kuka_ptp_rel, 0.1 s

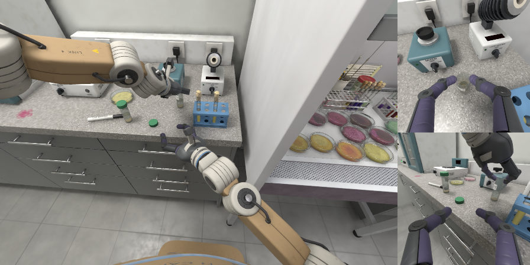R joints 14 -6 -48 94 4 -30 94, 457 126 54, 71 67 -21, 68 -73 0, 47, tips 0 -32 146, 0 32 147. L joints 101 17 -117 80 -35 -25 -133, 640 130 89, 75 -17 -64, -22 -97 0, 23, tips 0 19 145, 0 -21 146. Torso joints 524. Camera 98 7 480, 65 5 -76, 8 -100 0

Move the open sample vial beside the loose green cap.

R: GRIP(46.6)
L: PTP_REL {A1 0.82, A2 0.26, A3 0.42, A4 0.62, A5 -0.92, A6 0.24, A7 0.43}
L: GRIP(8.3)
